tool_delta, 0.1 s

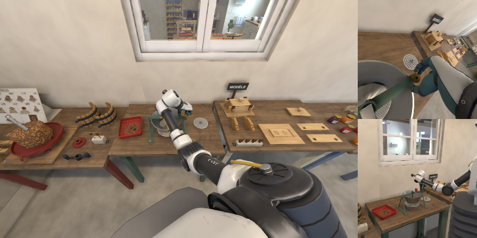R 36 573 577, -1 100 -1, 82 1 57, 37, tips 15 21 124, 24 73 125, 7 73 125, -10 41 62, -22 40 56. Base. Head -29 47. Camera 760, 0 73 69, 100 0 0

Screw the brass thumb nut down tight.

R499500499499500444499t500500500i500500500m500499500r500500502l500501501 B500500500
